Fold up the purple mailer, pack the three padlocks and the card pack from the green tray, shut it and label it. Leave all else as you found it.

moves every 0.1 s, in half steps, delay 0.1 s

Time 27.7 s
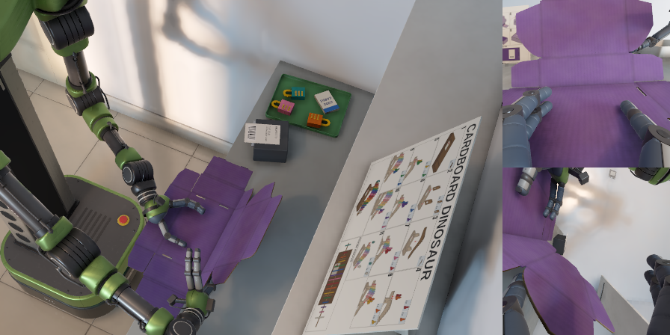C559 R482885408516490598466406496126t500412638i512587638m488587639e398862406 L467916454589521460456517412106t500563646i512440647m488440647e376900561

R462486454490506503500t500513507i500490507m500487507 L445472557536518472500t500500499
R470492489477512506500t500512506i500489507m500488506 L457482546529516479500t500497500
R476500515470516509500t500511503i500489505m500488503 L467486536524512483500
R478500521468518511500t500506502i500497501m500499500 L470488534522512482500
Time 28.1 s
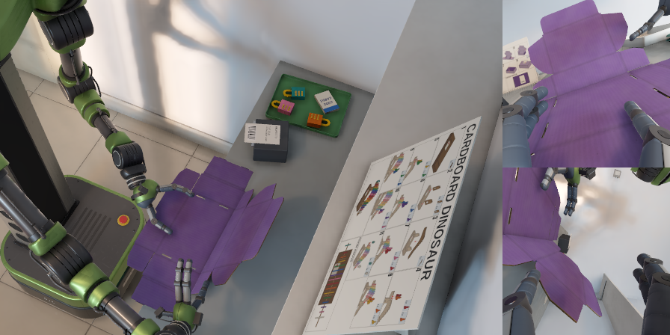C559 R475883400521498598468405505126t500425645i512577645m488574646e394864402 L458911463587516454452542423111t500565646i512437647m488436647e368897572

R474502529460522514500t500513503i500493503m500496502 L465486540525514480500
R466502539450528516500t500502500i500494501m500497501 L454482550530516476500
R463508548438532517500t500505501i500492502m500491502 L444478560536520472500
R464516553431534517500t500497499i500499500m500499500 L439474566543522467500
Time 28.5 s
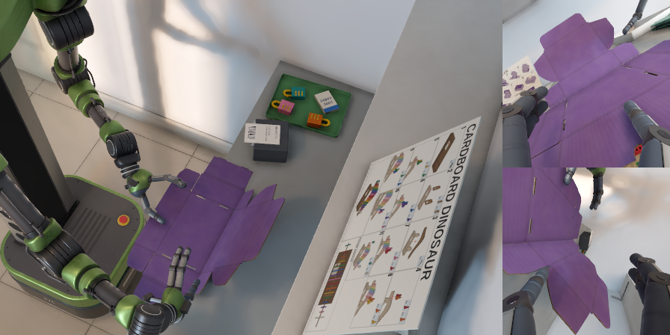C559 R471885406534527590480409535118t500434647i512569647m488569647e385877412 L451908470585512448452560436111t500564646i512437647m488436647e363894579

R473530551427532518500t500502499i500497499m500497499 L439478563545522463500
R485548545424528520500m500498499 L445490544544520461500
R498564538421524520500i500497499m500497499 L455506523541516458500
R504574536419522521500t500507501i500495501m500495501 L465518503541512454500
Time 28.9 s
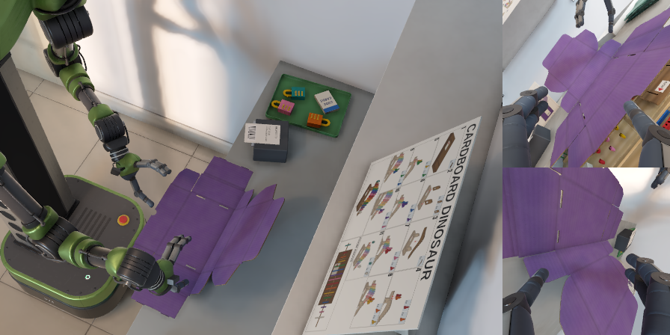C559 R467893414543567560501433574112t500436646i512565647m488564647e378887427 L440905480580509440462585462111t500564646i512437647m488436647e356888591

R506578535417522522500t500519502i500485502m500486502 L471526491539508452500
R504580534417522522500t500499500i500499500m500500499 L476528483538506450500
R504576529425520519500m500504499 L484526477533506454500
R501568519449512512500 L499518474526504464500
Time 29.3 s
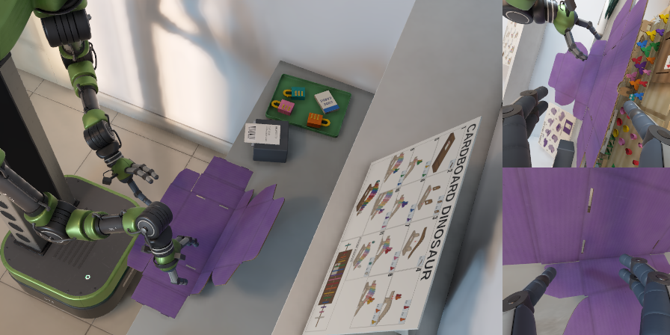C559 R468908419537592513519479596098t500443647i512558648m488558647e376892442 L435910478577500437489598487111t500564646i512437647m488436647e366887597

R500560510472506505500t500496499 L516512471517502476500
R498556501 L537502469
R497548500 L542498473504500495500
R497530500 L530496483
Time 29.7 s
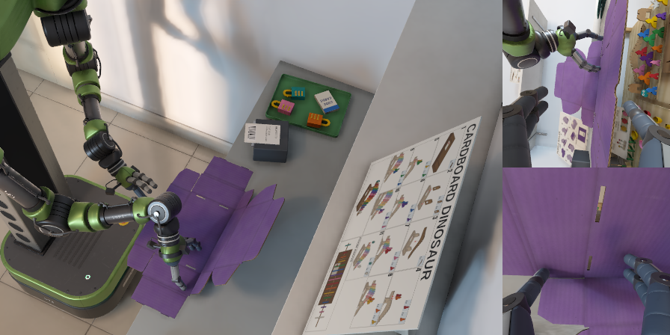C559 R468918420535594495523497597109t500437646i512563646m488562647e372894448 L440912472576495435503600497111t500564646i512437647m488436647e369891590

hold
Rt500499500
L502500499
Ri500500501
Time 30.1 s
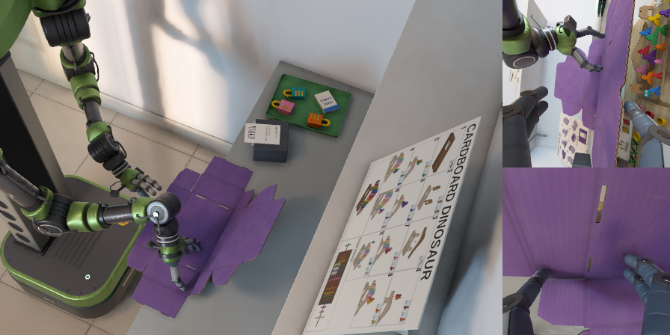C559 R469918420535594495523497597110t500436645i512563646m488562647e372894448 L442912472576495435503600497111t500564646i512437647m488436647e368892588

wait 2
L503500498
Ri500500502
L502502496
hold
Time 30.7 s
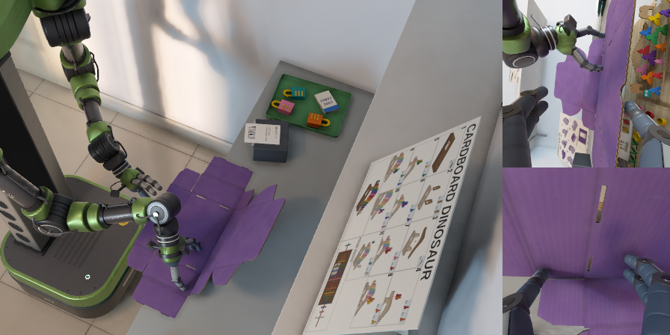C559 R469918420535594495523497597109t500436645i512563646m488562647e372894448 L442911472576495435503600497111t500564646i512437647m488436647e368892588

hold
hold
L501484502502504503500
L501470504505506504500
L504460502509506509500
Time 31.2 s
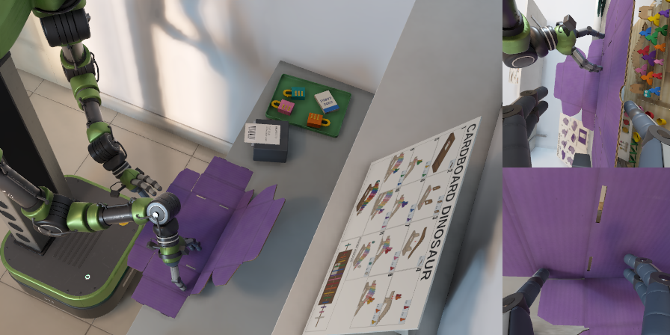C559 R468918420535594495523496597109t500436646i512562647m488562647e372894448 L442911471576496435503600497111t500564646i512437647m488436647e368892588

Ri500501500 L508460497510502510500
L513458491511500512500
L516458488511500512500t500497500m500501499
L521458488511502512500t500495501
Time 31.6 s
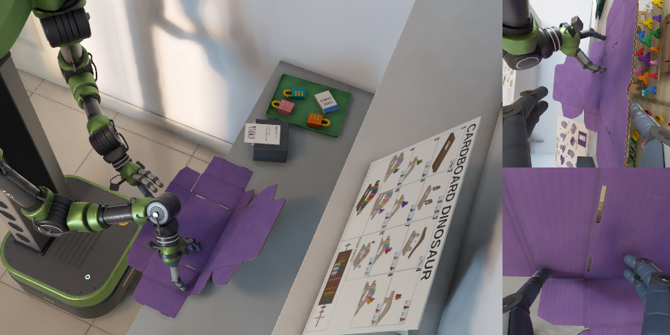C559 R469918420535594495523496597109t500436646i512563647m488562647e372894448 L443904471574504433497600503114t500568645i512437647m488436647e367893586

R497526500 L524460485511502512500t500492502
L530462483510502510500t500490502
L533466481510500510500t500489502
L535470480509500509500t500488503
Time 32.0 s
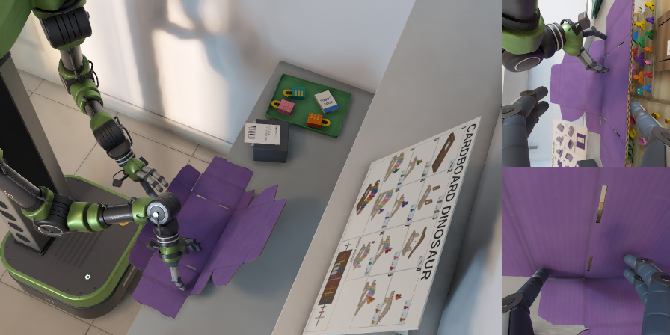C559 R469918420535594495523496597109t500436646i512563646m488562647e372894448 L447898469573514433489599510116t500570644i512437647m488437646e368896577

L535476480507502507500t500488503
L538480480506502505500t500488503
L539484479505502504500t500489503
L541490478505502504500t500490502
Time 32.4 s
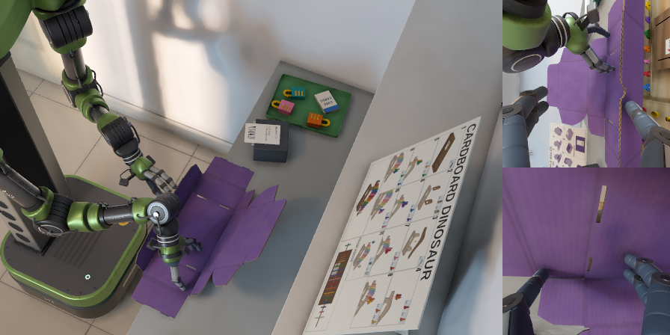C559 R469918420535594495524497597109t500436646i512563646m488562647e372894448 L453893466571522433484598515111t500565645i512437647m488437646e373899566

L543496477503502505500t500491502
L543502477503502505500
L541508478505502504500
L539512479505502504500t500495501
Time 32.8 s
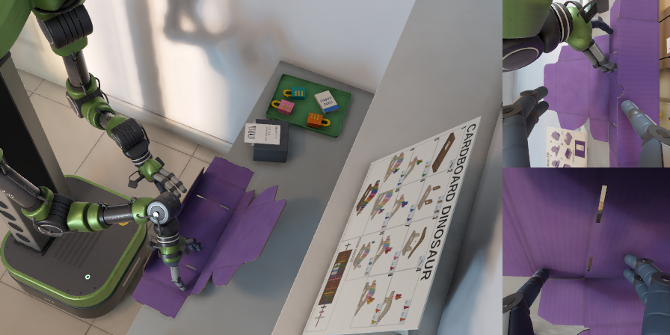C559 R469918420535594495524497597109t500436646i512563646m488562647e372894448 L460892463569526433481597518106t500561646i512437647m488437646e378900557

L538516480505502504500t500497501
L534520483505502504500t500499500
L528522485505500504500t500501500
Rt500500499 L527524486504500502500
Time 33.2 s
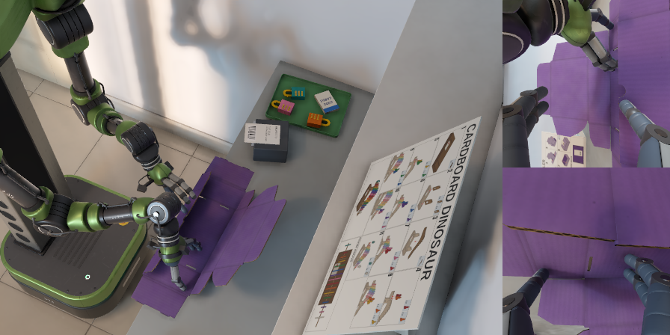C559 R469918420535594495524497597109t500436646i512563646m488562647e372894448 L466894459567530433479595521104t500559647i512437647m488437646e383900551

L523524488502500503500t500502500
Ri500500501 L519520492t500503499
L511514495t500504499
Rt500499501 L497502500498500494500t500506499
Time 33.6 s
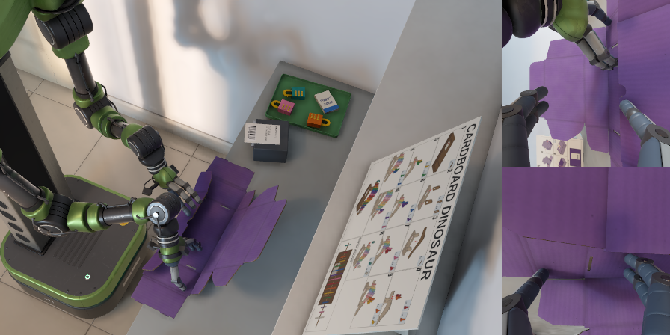C559 R469918420535593495524496597109t500436644i512563646m488562647e372894448 L469896458566534433476594523104t500558647i512437647m488437646e386900548

L481490508494498492500t500507499
Ri500500501 L467484516493498490500t500507499
L456486521493498490500t500507499
L453490524493496490500t500506499
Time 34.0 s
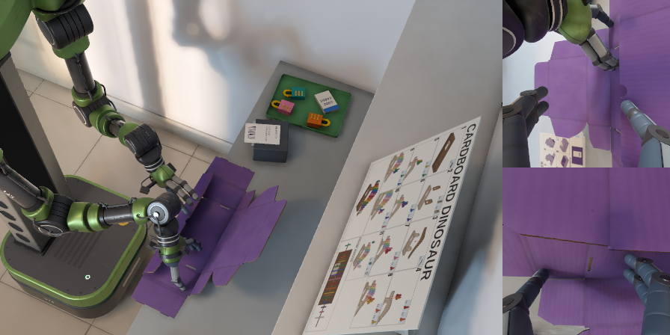C559 R469918420535594495524496597109t500436645i512563647m488562647e372894448 L466894459568530433478595521108t500562646i512437647m488437646e383900551

L452496522493496493500t500504499
L460500519494498495500
L470502514495500496500t500500499
L478504511497498495500t500499500
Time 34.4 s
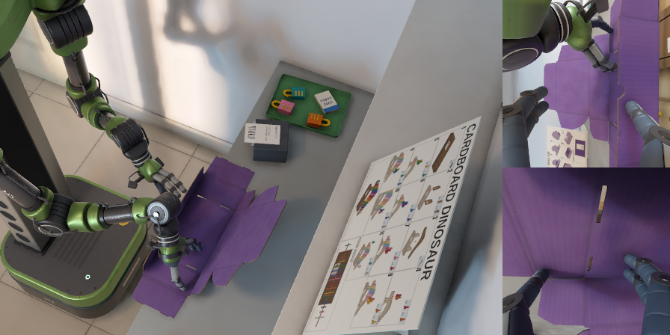C559 R469918420535594495524496597109t500436645i512563647m488562647e373894448 L458892463570524433482597517113t500568645i512437647m488437646e376900560

L480506510t500498500
L480508510498498497500
L481510508498500497500t500498501
L481510508498500497500t500498501
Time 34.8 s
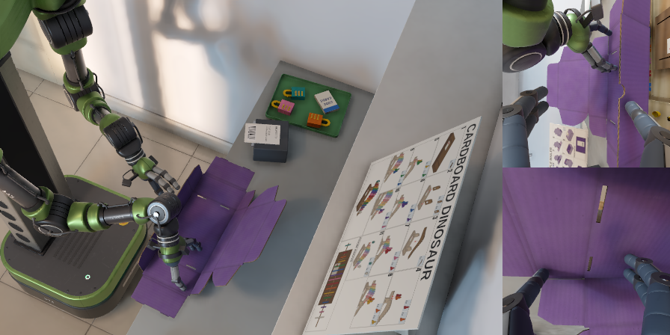C559 R469918420535594495524496597109t500436645i512563647m488562647e373894448 L454893466571522433484598515112t500566645i512437647m488437646e373899565

Rt500499501 L483510507498500497500
L488508504
hold
Rt500499500
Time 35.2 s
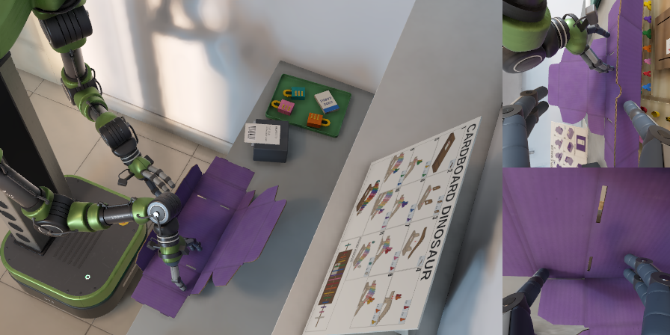C559 R469918420535594495524497597109t500436646i512563647m488562647e373894448 L451894467572519433486598513110t500564646i512437647m488437646e371898570

hold
Rt500503501i500497501m500497501
Rt500507501i500494501m500494501
Rm500494501
L495492506508512494500t500495500i500504500m500505501
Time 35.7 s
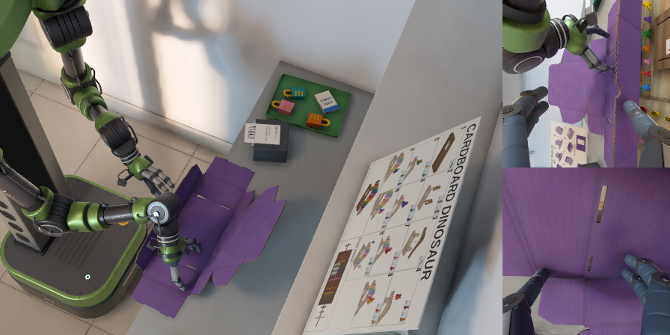C559 R469918420535594494524497597107t500437646i512563646m488559648e373894448 L450894467572519433486598513110t500564646i512437647m488437646e371898570

Rt500506501i500494501m500499500 L484478519524532483500
Rt500504501i500495502m500502500 L485470528539552472500i500504500m500504500
Rt500503500i500496501m500503499 L496472525547560466500t500497500m500503500
Rt500502500i500497501m500503499 L510478520550562464500t500492501i500506501m500507501
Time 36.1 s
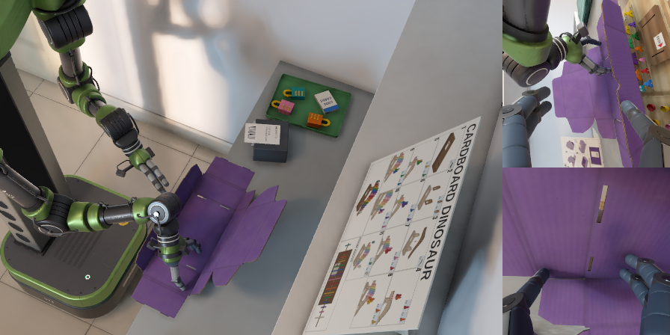C559 R469918420535594494524497597107t500437646i512564646m488558648e373894448 L448891470559523422502595530101t500560646i512441647m488442647e369897571

Rm500503499 L519482516552560463500t500500499i500501500m500499500
Rt500501501i500498501 L526486516552560463500t500502500
Rm500502500 L527490513552560463500i500498499m500497499
L526496509550562464500
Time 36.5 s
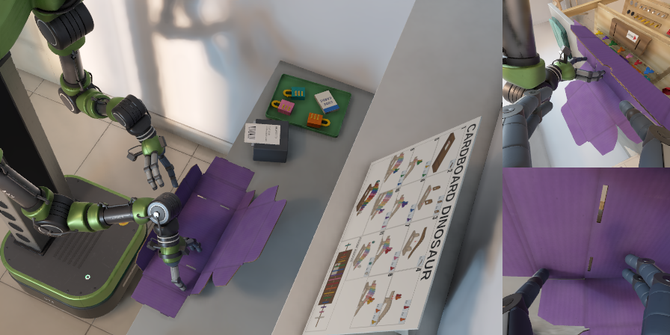C559 R469918420535594494524497597108t500437645i512563646m488561647e372894448 L451888474534539414539577550098t500558646i512443647m488443647e371899563

L526502501550564467500
Ri500499501 L525510494547566469500
L522518486545570473500
Rt500501500 L518528477543572477500
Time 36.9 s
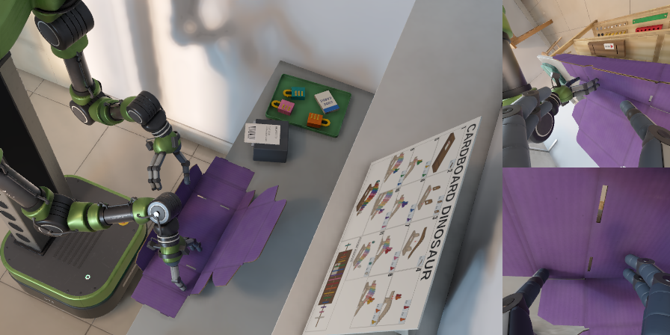C559 R469918420535594494524497597109t500436645i512563646m488562647e372894448 L455889474510559420573551546100t500559646i512442647m488442646e382900552

L516536471542574480500
L516540467542574480500
L516542467542576480500
L512544465539572482500
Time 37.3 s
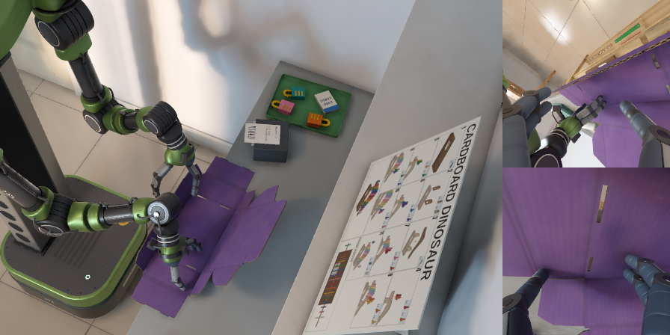C559 R469918420535594495524497597109t500436645i512563645m488562647e372894448 L458897469483581443595529513100t500559646i512442646m488442646e396899541

L508546463536566484500
L499554461527550486500
L491564460516528491500
L486570463
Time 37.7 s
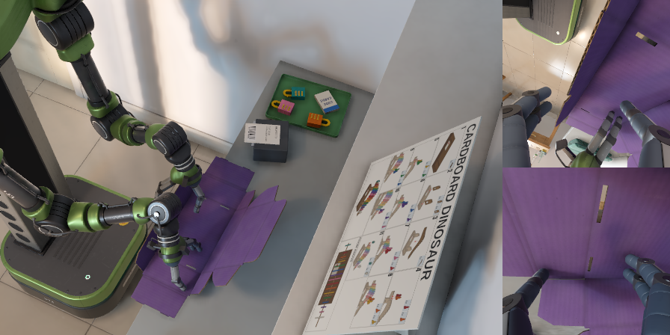C559 R469918420535594494524497597109t500437645i512563645m488562647e372894448 L458905463475590465597521486100t500559646i512442646m488442646e401897535

L486566470
L490554480
L495544489
R496516501 L499530491498490501500
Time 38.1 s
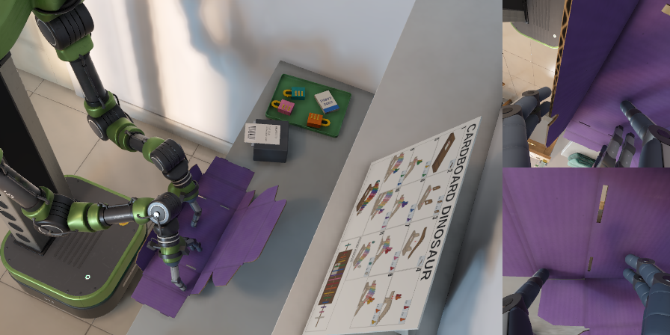C559 R469918420535594495524497597109t500436645i512563646m488562647e373893448 L456916458477591466597519485099t500558646i512442646m488442646e398898536

R496502501 L496526488496476508500t500501500
R491474494t500500501i500500501m500502500 L496524483492464513500
R484438482t500495501i500505501m500506500 L494522482488458518500t500504500
R471414469t500489500i500510500m500511499 L493520483481458518500
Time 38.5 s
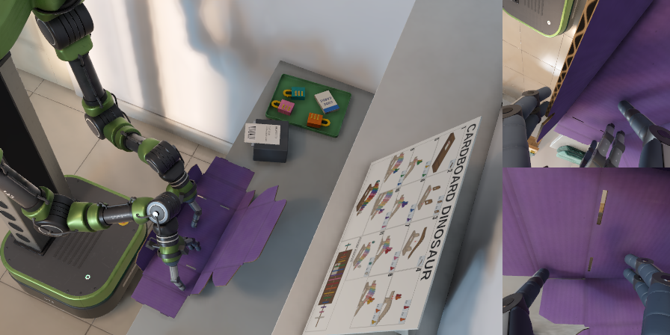C559 R468916420534594495523497597110t500436645i512563646m488563647e373894448 L457916456483590459598518499097t500556645i512442646m488442646e396898537

R450412462t500489499i500511499m500511499 L494520485473458517500t500505500
R436424462t500493499 L496522488470462514500
R428434468 L496524491471466511500t500504500
R423450486500498500500t500500501i500499501m500499501 L495524493474474509500
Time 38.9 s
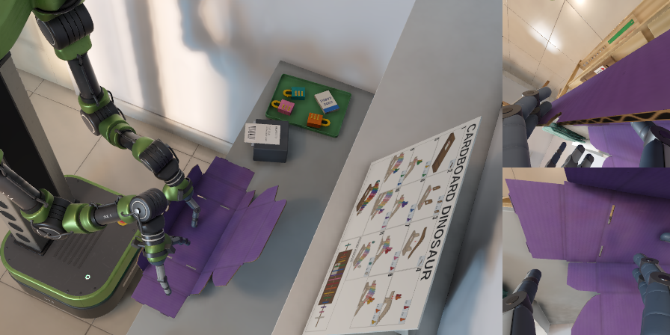C559 R458901413534594495523497597126t500424645i512575646m488575646e372894446 L457915453493580441595523520099t500558645i512442646m488442646e392899541

R425468512500490497500t500501501 L495524496481484508500t500504501
R425488539501484494500 L496524498490494510500t500504501m500500501
R424504562503480493500
R423512575501480492500
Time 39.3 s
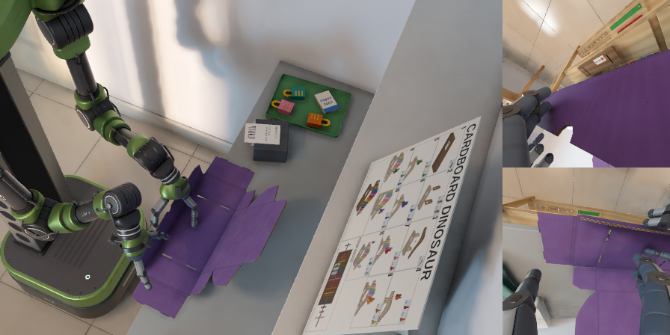C559 R443895418538593498515496599126t500424646i512574647m488574647e359898447 L456915452500574432594523526101t500559646i512442646m488441647e387900546

R422516580501480492500 Lm500501500
R422518580501480492500
R422518580504478492500 Lt500499500i500503500
R442526571504482495500 Lt500494501i500505501m500504501
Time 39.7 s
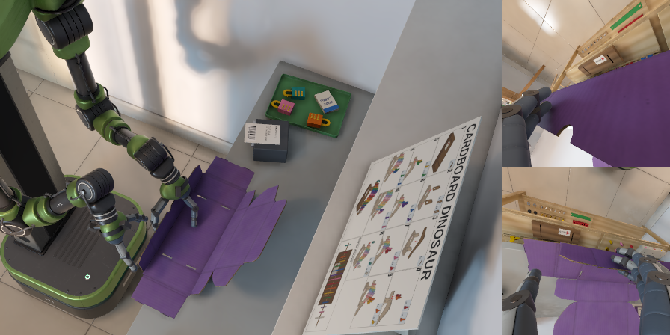C559 R430898431542591503504495600126t500424646i512574647m488574647e343900451 L456915452500574432594524526101t500560646i512442646m488442647e387900546

R478540558 Lt500493501i500505501
R507556544502496499500 Lt500494501
R522562538 Lt500496501m500503500
R527548520504496502500 L496522498499500513500
